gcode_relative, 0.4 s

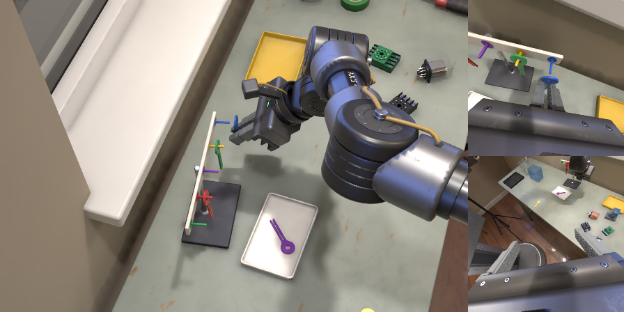R 463 0 376, -12 72 -68, 99 16 -1, 110. L 685 520 117, 40 55 -74, 81 -59 0, 8. Camera -34 809 1191, 52 -20 -83, -43 -90 -6

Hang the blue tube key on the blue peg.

T1 G91 G1 X0.0 Y0.1 Z0.0
T2 G91 G1 X1.9 Y2.1 Z-0.5 A0.0 B0.0 C0.0 S0.0
